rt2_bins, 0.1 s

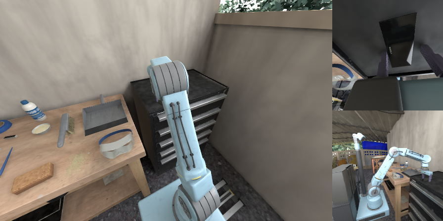R 587 -76 93, 0 0 -100, 2 -100 0, 66. Base. Head -26 40. Camera 16 147 514, 68 -34 -65, -45 -90 0

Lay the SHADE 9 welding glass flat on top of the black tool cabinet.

0 129 128 140 128 128 128 23 128 128 128 128 128
